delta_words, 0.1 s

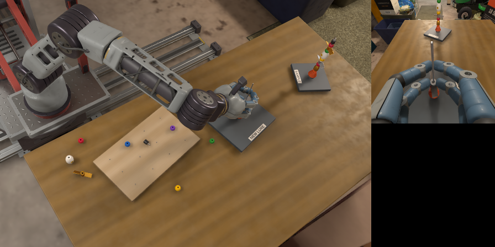R 277 897 621, 66 53 54, 63 0 -78, 0, tips 18 -7 146, 18 7 146, -18 12 147, -18 -12 146. Camera 1011, 9 86 50, 99 -11 0

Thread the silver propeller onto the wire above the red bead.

R right 0 open 6t500493501i500507501m500503500r500497500
